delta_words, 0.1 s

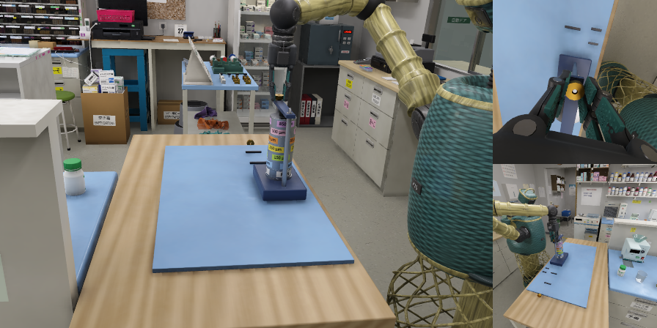R 111 288 1309, 0 100 0, 100 0 1, 25. Base. Camera 581, 2 37 93, 100 -4 0

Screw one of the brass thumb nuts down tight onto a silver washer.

R up 1 cw 2 close 10 B500500500
